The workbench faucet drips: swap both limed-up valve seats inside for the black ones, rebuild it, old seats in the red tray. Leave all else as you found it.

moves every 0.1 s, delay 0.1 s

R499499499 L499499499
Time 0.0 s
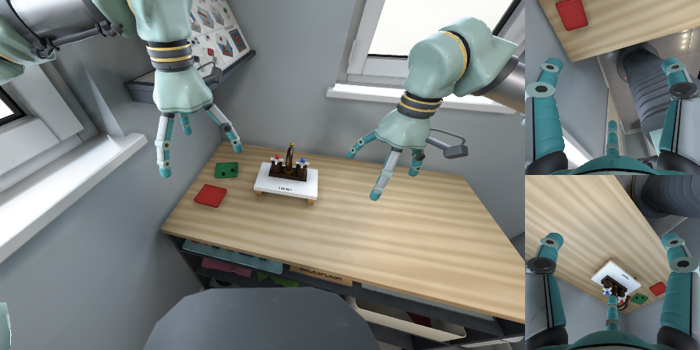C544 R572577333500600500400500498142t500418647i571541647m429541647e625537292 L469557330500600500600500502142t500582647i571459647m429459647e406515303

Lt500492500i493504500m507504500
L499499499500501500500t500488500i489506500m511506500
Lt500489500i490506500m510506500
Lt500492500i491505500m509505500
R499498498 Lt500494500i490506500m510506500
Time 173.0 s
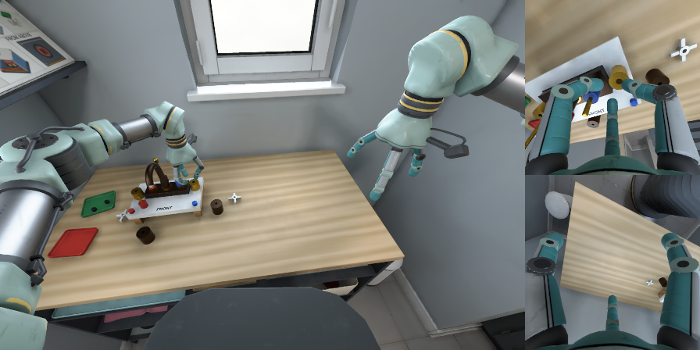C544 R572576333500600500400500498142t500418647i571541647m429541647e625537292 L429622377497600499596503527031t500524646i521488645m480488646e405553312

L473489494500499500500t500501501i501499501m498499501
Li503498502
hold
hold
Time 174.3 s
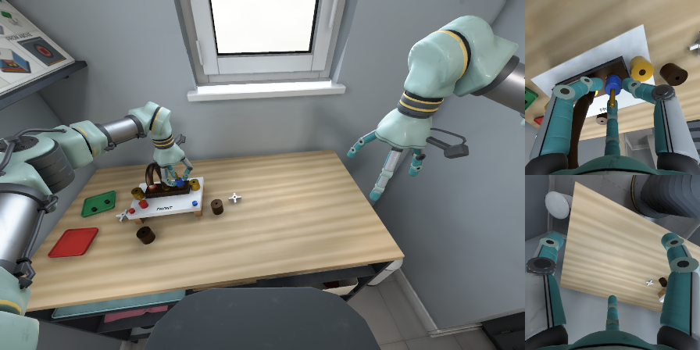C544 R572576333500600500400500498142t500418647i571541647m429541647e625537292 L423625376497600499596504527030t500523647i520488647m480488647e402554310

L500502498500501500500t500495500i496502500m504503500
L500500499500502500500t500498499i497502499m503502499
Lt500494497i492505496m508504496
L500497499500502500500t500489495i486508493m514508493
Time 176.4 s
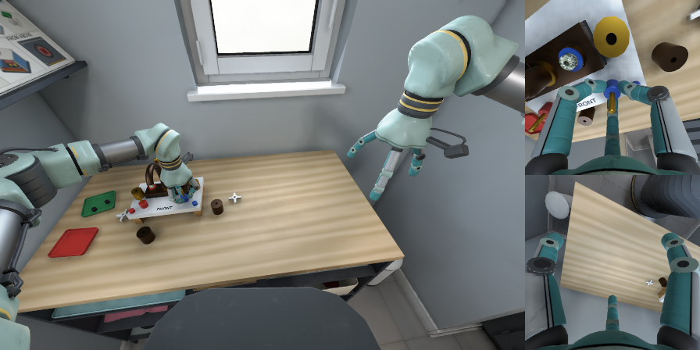C544 R572576333500600500400500498142t500418647i571541647m429541647e625537292 L431633361497600499597504525019t500517646i516491646m485492646e394559304

Lt500497499i496502499m504502499
L500504498500501499500t500501500i501500500m499500500
Lt500502500i502499500m498499500
L500497498500502500500t500503500i503498500m497498500
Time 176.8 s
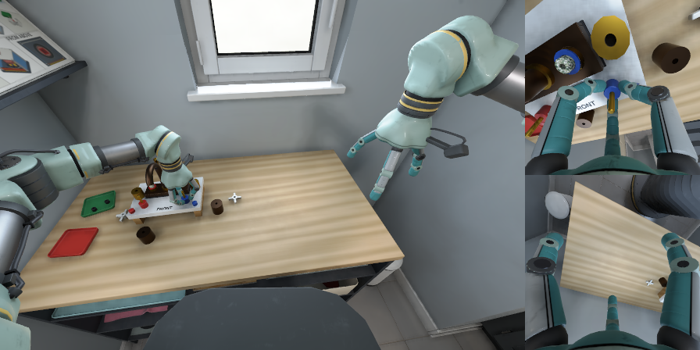C544 R572576333500600500400500498142t500418647i571541647m429541647e625537292 L431635361497600499597503525022t500519646i517490646m484491646e394560304

L500487499t500504500i503498500m497498500
L499475500t500501500i500499500m500499500
L496464507500500500500t500495499i494503498m506503498
L491460515500499501500t500498500i498501500m501501500
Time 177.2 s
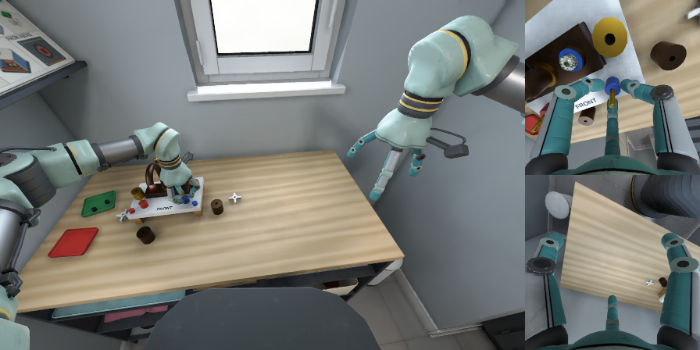C544 R572576333500600500400500498142t500418647i571541647m429541647e625537292 L431630361497600499597503523025t500520646i518489646m483490646e393557304

L485468528500497502500t500497499i496503498m504503498
L480480537500497503500t500502501i501499501m498499501
L481491537500497503500
L484496530
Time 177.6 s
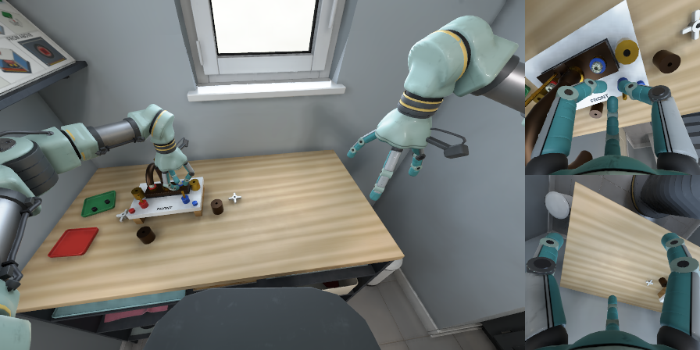C544 R572576333500600500400500498142t500418647i571541647m429541647e625537292 L426622371495600499596505526022t500520646i516490646m484491646e399553308

L490498518i501500501
L494499508501499501500
hold
hold
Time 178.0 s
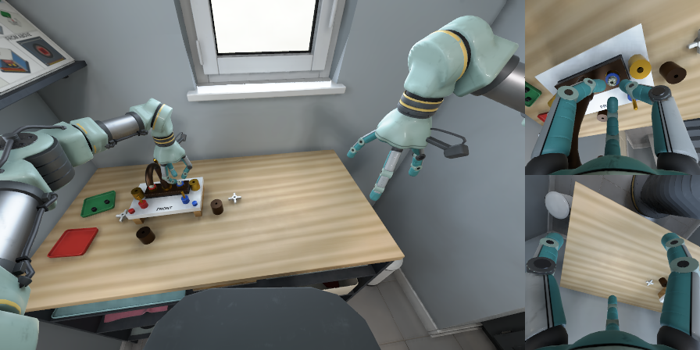C544 R572576333500600500400500498142t500418647i571541647m429541647e625537291 L423622376494600499596506527024t500520647i517490647m483490646e402553310

hold
hold
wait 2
L500505499
L500512499
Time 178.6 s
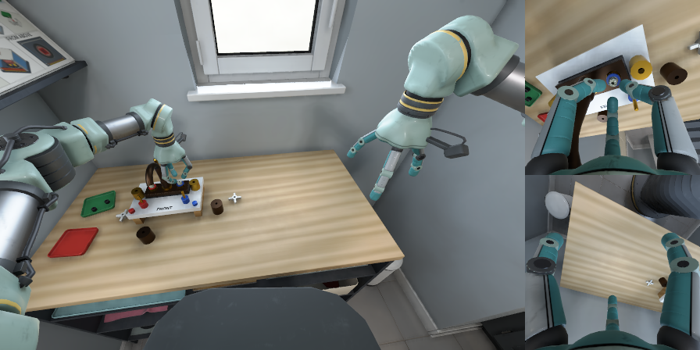C544 R572576333500600500400500498142t500418647i571541647m429541647e625537292 L423622376494600499596506527024t500520647i517490647m483490646e402553310

L499518499
L500518499t500496500i496502500m503502500
L500513499t500495500i495503500m504502500
L500507499t500495500i495503500
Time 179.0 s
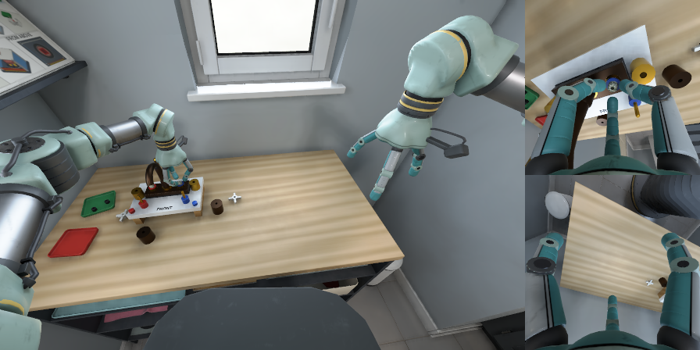C544 R572576333500600500400500498142t500418647i571541647m429541647e625537292 L423628376494600499596506527021t500518647i516491647m484491646e403556311

L499502499500501500500t500495500i496502500m504502500
L499500498500502500500t500498500i499501499m502501500
Lt500496498i494503497m505503498
L499498498500502500500t500493496i489506494m510506494
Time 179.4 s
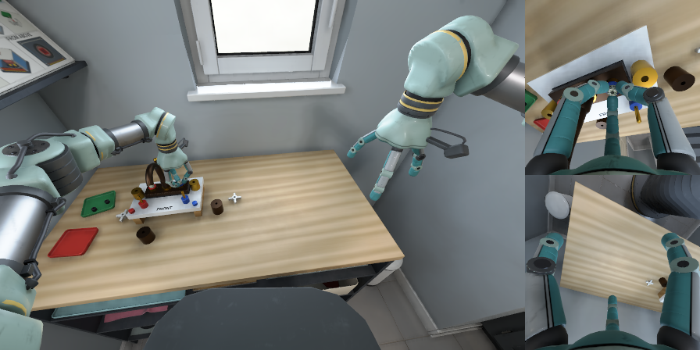C544 R572576333500600500400500498142t500418647i571541647m429541647e625537292 L423629376494600499596506526014t500514647i513493647m486492647e403557311

L499487498t500490494i486508492m513508492
L500473498t500491495m513507492
L500458498
L501448498t500492496i487506493
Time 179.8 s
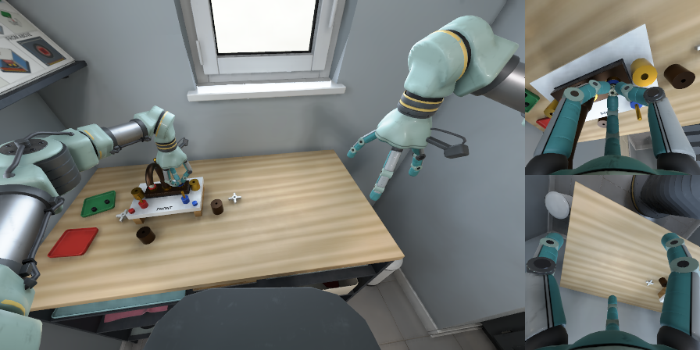C544 R572576333500600500400500498142t500418647i571541647m429541647e625537291 L423627376494600499597506525011t500513645i511494646m487493646e403555310

L501443498
L499441498500499500500
L492439494500496500500
L482440488500492500500
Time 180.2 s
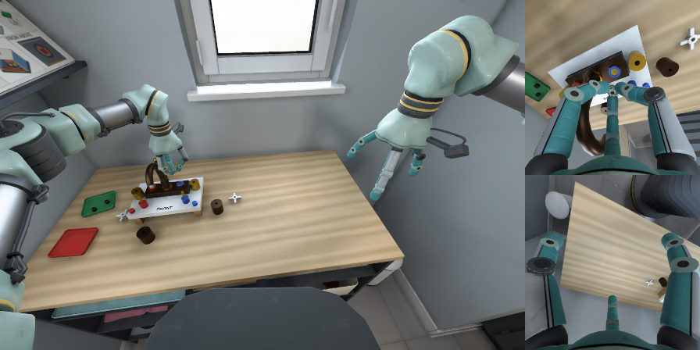C544 R572576333500600500400500498142t500418647i571541647m429541647e625537292 L423609376494600499597506525011t500513646i511494646m488493646e402543309

L469447480500486500500
L459459473499481500500
L451478468499477500500
L448498467499476499500
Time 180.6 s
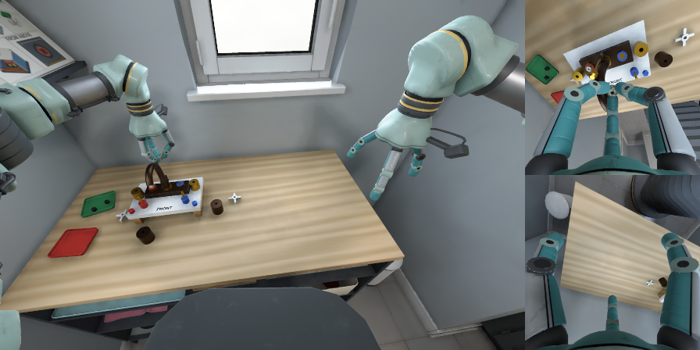C544 R572576333500600500400500498142t500418647i571541647m429541647e625537292 L414593371494600498592506539011t500513646i511494646m488493646e394535303

L449521468500477499500
L452541470500478500500
L455553471500479500500
L456559472500479500500
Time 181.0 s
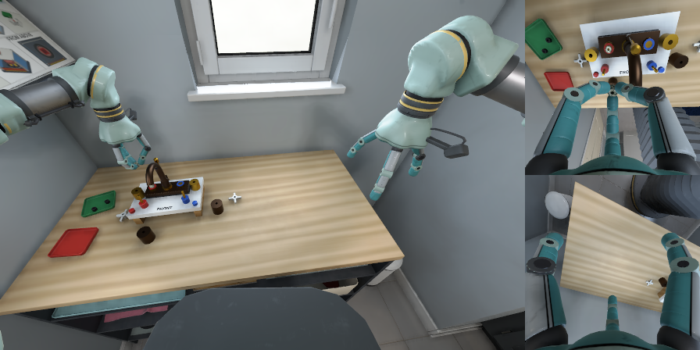C544 R572576333500600500400500498142t500418647i571541647m429541647e625537292 L399600362495600497580506560011t500513646i511494646m488493646e383541294

L457560472500479500500
L457560472500479500500
L455557470500479500500
L452552469500478500500
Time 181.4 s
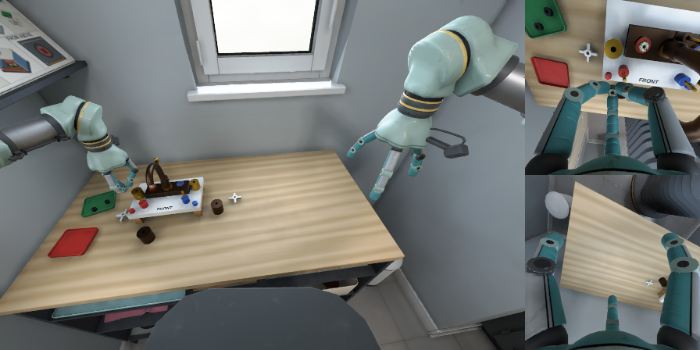C544 R572576333500600500400500498142t500418647i571541647m429541647e625537292 L386618354496600495565506576011t500513646i511494646m488493646e375551286

L447545467500476500500
L444538465500474500500
L442534464500473500500
L442532463500473500500
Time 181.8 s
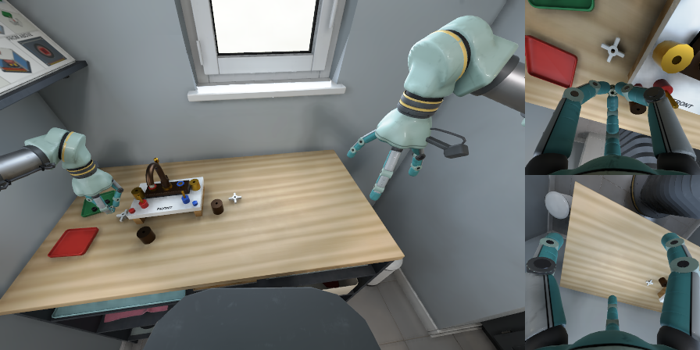C544 R572576333500600500400500498142t500418647i571541647m429541647e626537292 L370632344498600494544506589011t500513646i511494646m488493646e369558277

L443531463500473500500
L445529464500474500500
L453524470500478500500
L464518476500483500500
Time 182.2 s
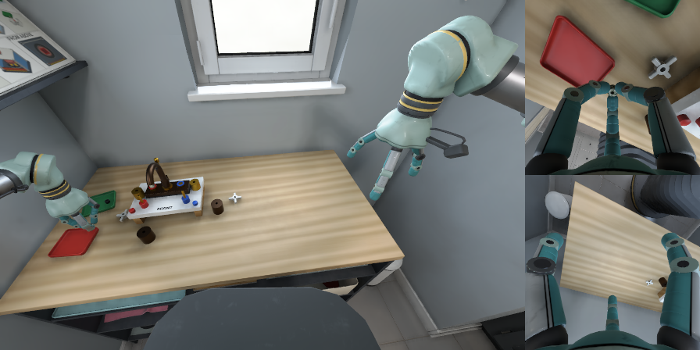C544 R572576333500600500400500498142t500418647i571541647m429541647e626537292 L353642333500600494518506598011t500513646i511494646m488493646e366562270

L477510485500489500500
L489504492
hold
L500499498
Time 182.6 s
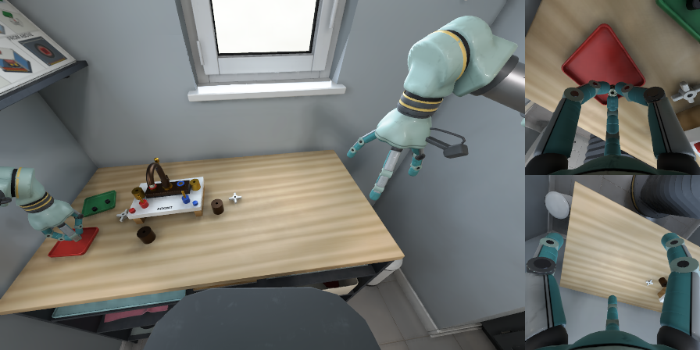C544 R572576333500600500400500498142t500418647i571541647m429541647e626537292 L346646329501600494506506600011t500513646i511494646m488493646e366564269

hold
hold
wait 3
L503498499
hold
